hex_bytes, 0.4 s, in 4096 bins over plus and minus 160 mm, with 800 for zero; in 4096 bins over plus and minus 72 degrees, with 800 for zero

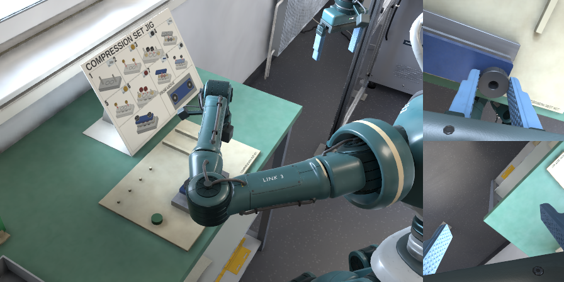R 365 607 1044, 0 100 0, -90 0 -43, 110. L 48 835 854, 0 100 -1, 40 1 92, 35. Base. Camera 933, 4 67 74, 100 -5 0

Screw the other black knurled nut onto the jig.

8008008008008008000008038048047FB7FAD37C34800800800
